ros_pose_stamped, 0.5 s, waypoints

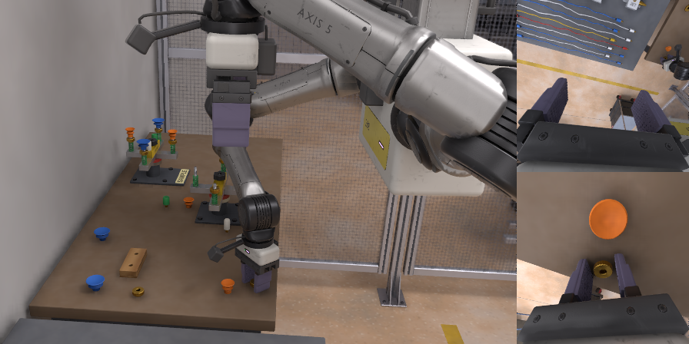R 320 7 865, 0 0 -100, 57 -82 0, 35. L 380 440 1387, 0 0 -100, 0 -100 0, 94. Base. Camera 379 1058 1592, -5 -92 -40, -100 4 4
right_pose: {position: {x: 0.3201, y: 0.0066, z: 0.8652}, orientation: {x: -0.954, y: -0.300, z: -0.002, w: 0.001}}
right_gripper: {position: 0.0350}
left_pose: {position: {x: 0.3802, y: 0.4396, z: 1.3868}, orientation: {x: -1.000, y: 0.000, z: 0.000, w: 0.000}}
left_gripper: {position: 0.0940}
base: {forward: 0.0000, left: 0.0000, turn_left: 0.000}

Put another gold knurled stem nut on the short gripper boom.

right_pose: {position: {x: 0.3203, y: 0.0056, z: 0.8736}, orientation: {x: -0.950, y: -0.314, z: -0.002, w: 0.001}}
right_gripper: {position: 0.0004}
left_pose: {position: {x: 0.3802, y: 0.4397, z: 1.3868}, orientation: {x: -1.000, y: 0.000, z: 0.000, w: 0.000}}
